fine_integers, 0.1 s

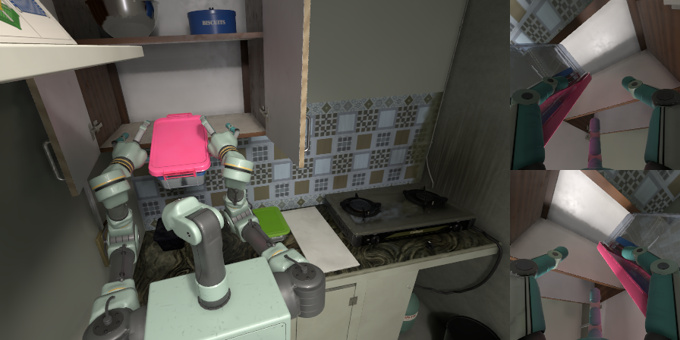R 501 -82 1609, 97 13 23, -12 99 -7, 90, tips 0 -53 147, 46 26 146, -46 27 146. L 519 148 1609, 93 -28 23, 27 96 7, 90, tips 0 53 147, 46 -26 147, -46 -26 147. Base. Camera -371 1 1864, 87 -22 -43, -27 -96 -4
50142,-8245,160935,-1398,13352,533,8958,0,-5279,14661,4585,2628,14645,-4559,2650,14637,51891,14791,160931,2392,13242,-1826,8958,0,5300,14690,4571,-2635,14675,-4550,-2641,14662,0,0,0

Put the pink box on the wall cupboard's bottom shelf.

52259,-7978,165772,-1204,13751,833,9401,0,-5298,14661,4462,3918,14529,-4549,2670,14637,53944,14144,165751,2297,13666,-2058,9383,0,5318,14689,4484,-3847,14490,-4578,-2664,14724,-8,-2,0
